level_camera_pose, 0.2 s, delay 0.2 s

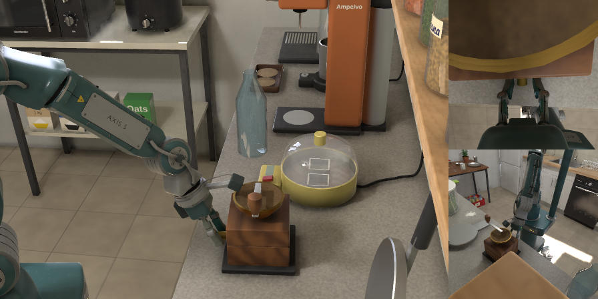R -50 741 890, 42 91 -4, -11 1 -99, 31. Base. Camera 783, -3 52 85, 100 5 0
R488685472542591496489501401031 B500500500

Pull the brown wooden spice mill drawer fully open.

R488687472542591496489501401031
